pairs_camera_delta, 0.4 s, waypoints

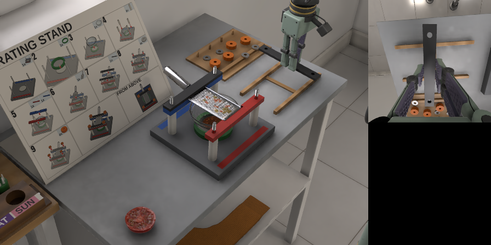R 288 -168 1341, 0 73 68, -72 47 -51, 23. Base. Camera 882, 0 -73 -68

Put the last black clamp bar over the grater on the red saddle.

position x=-57 y=+1 z=-105 rotation rx=-0.2 ry=+19.5 rz=+18.5 grip=-23 | base forward=+0 left=+0 turn_left=+0.0
